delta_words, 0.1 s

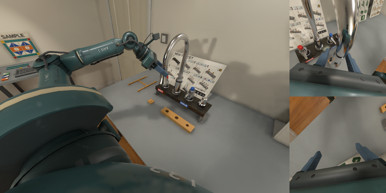R 494 140 -47, 0 100 1, -31 -1 95, 110. L 99 223 458, 78 62 -4, -4 -1 -100, 52. Base. Head 47 40. Camera 534, 0 64 77, 100 0 0

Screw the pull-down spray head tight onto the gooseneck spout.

R right 0 L right 1 near 3 cw 22 B500500500 E499500
